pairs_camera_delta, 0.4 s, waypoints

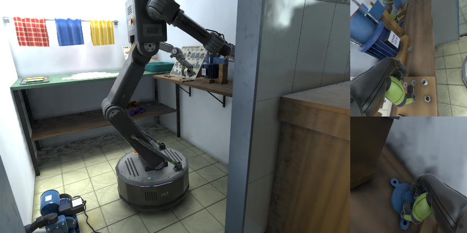R 459 -221 1448, 4 95 32, 64 -27 72, 14, tips 17 26 106, 18 66 108, 6 44 69, -9 40 61, -21 39 55. L 98 -310 1667, 3 95 33, -87 -14 47, 13, tips 17 -27 107, 17 -67 108, 6 -43 75, -10 -40 67, -22 -39 60. Base. Camera 1027, -3 -95 -32

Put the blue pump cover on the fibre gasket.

R: position x=+0 y=-3 z=+0 grip=-14 thumb thumb_x=+0 thumb_y=+7 thumb_z=-2 index index_x=+1 index_y=-9 index_z=-3 middle middle_x=+0 middle_y=+0 middle_z=-5 ring ring_x=+0 ring_y=+0 ring_z=-3 little little_x=+0 little_y=+1 little_z=-3 | L: position x=+0 y=+0 z=+0 grip=-1 thumb thumb_x=+0 thumb_y=+0 thumb_z=-1 index index_x=-1 index_y=+0 index_z=+0 middle middle_x=+0 middle_y=+0 middle_z=-1 ring ring_x=+0 ring_y=+0 ring_z=+0 little little_x=+1 little_y=-1 little_z=-1 | base forward=+0 left=+0 turn_left=+0.0
